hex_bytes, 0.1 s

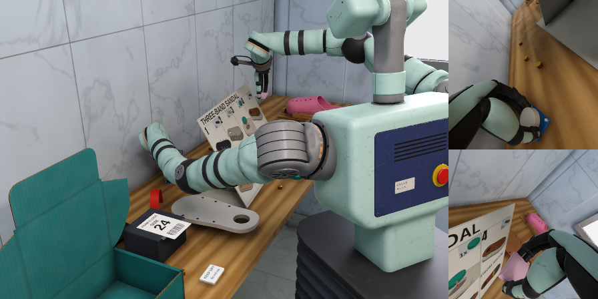R 114 427 1451, 0 100 0, 30 0 95, 41, tips 13 11 105, 20 64 105, 6 64 105. L -198 676 1350, 0 100 0, -12 0 -99, 28, tips 13 -18 105, 20 -58 105, 5 -60 105. Base. Camera 695, -1 40 92, 100 2 0

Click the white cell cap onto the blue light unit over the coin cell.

800800800800800800ABB800800800800800800800800800800800800800800800D6A800800800800800800800800800800800800
